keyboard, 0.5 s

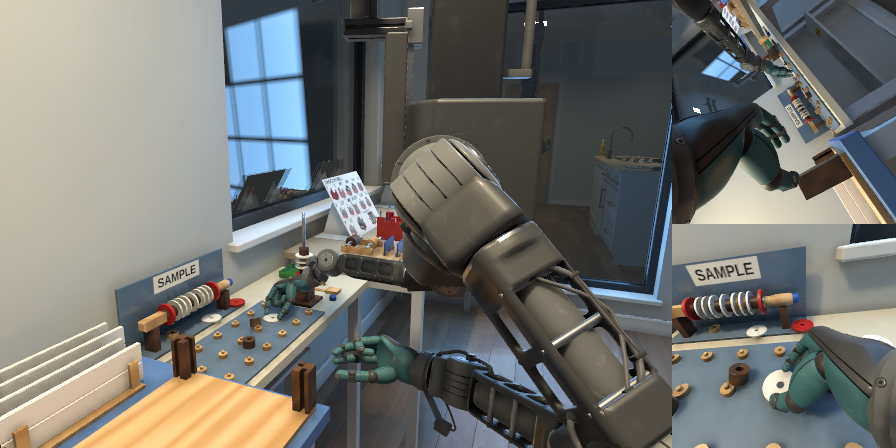R -181 540 1229, -40 77 -50, -78 0 62, 24, tips 15 20 124, 15 72 125, 6 45 64, -10 42 57. L 11 428 745, -100 2 -8, 8 1 -100, 45, tips 15 -17 124, 24 -77 126, 7 -77 125, -10 -40 66. Base. Camera 557, 0 22 98, 100 0 0

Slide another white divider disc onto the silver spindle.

R> d3 r89 w7 q1 x15 thumb 0 -11 3 index -1 9 3 middle 0 0 -1 ring 0 1 -1 L> x1
